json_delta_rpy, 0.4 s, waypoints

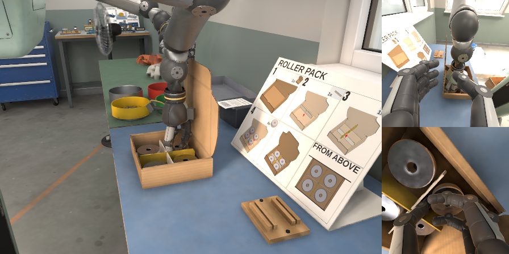R 427 44 823, 1 1 -100, 65 76 1, 62, tips 0 -36 147, 23 -17 118, 0 44 148, -23 -17 118. L 481 164 1075, 0 -95 -32, -100 0 -2, 26, tips 0 23 145, 23 -21 146, 0 -21 147, -23 -21 146. Base. Camera 224 -747 1234, 27 88 -39, 95 -30 -1

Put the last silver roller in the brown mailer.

{"right": {"position": {"x": -0.8, "y": -1.5, "z": -0.5}, "grip": 0.37, "thumb": {"thumb_x": 0.0, "thumb_y": 17.7, "thumb_z": -3.6}, "index": {"index_x": 0.0, "index_y": -0.2, "index_z": -0.7}, "middle": {"middle_x": 0.0, "middle_y": -9.8, "middle_z": -1.5}, "ring": {"ring_x": 0.0, "ring_y": 0.2, "ring_z": 1.1}}, "left": {"position": {"x": -0.2, "y": -0.1, "z": 0.4}, "thumb": {"thumb_x": 0.0, "thumb_y": -0.4, "thumb_z": 0.1}, "index": {"index_x": 0.0, "index_y": 1.0, "index_z": -0.3}, "middle": {"middle_x": 0.0, "middle_y": 0.1, "middle_z": 0.1}, "ring": {"ring_x": 0.0, "ring_y": -0.1, "ring_z": -0.1}}, "base": {"forward": -0.1, "left": 0.1, "turn_left": 0.0}}
